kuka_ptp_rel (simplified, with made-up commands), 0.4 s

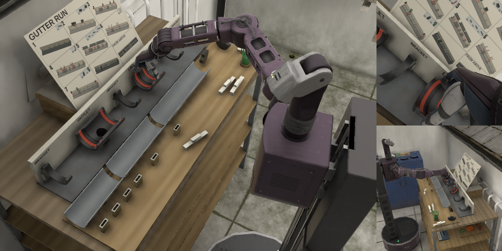R joints 103 59 -118 78 79 -46 38, 592 -376 121, -5 1 -100, 98 -20 -5, 61, tips 13 -11 103, 13 89 104, 5 36 63, -8 34 56, -18 33 50. Torso joints 676. Base. Camera 127 654 1116, 18 -63 -75, -96 -29 2

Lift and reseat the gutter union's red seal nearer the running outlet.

PTP_REL {A1 -0.42, A2 0.21, A3 -0.07, A4 0.35, A5 -0.53, A6 0.42, A7 0.49}
GRIP(60.8)
